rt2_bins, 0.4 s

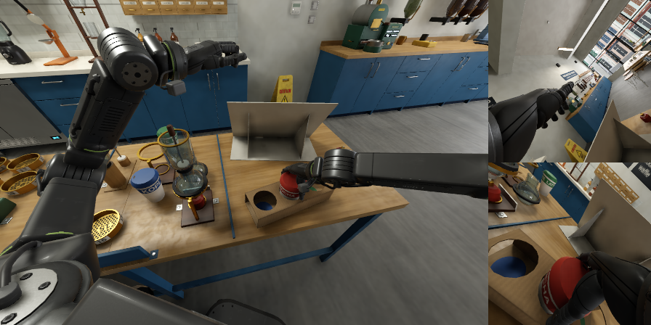R 501 -40 896, 0 0 -100, 79 61 0, 81, tips 13 -9 103, 18 94 100, 3 85 106, -10 83 103, -23 85 87. L 530 174 1204, 59 -36 -72, -59 42 -69, 0, tips 54 -80 67, 19 -68 89, 4 -71 93, -11 -66 89, -26 -58 77. Base. Head 16 44. Camera 133 23 1330, 69 20 -70, 28 -96 0

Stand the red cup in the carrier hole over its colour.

0 128 128 127 128 128 128 30 128 128 128 128 128 128 128 128 128 128 128 128 128 128 128 128 128 128 128 128 128 255 128 128 128 128 128 128 128 128 128 128 128 128 128 128 128 128 128 128 128 128
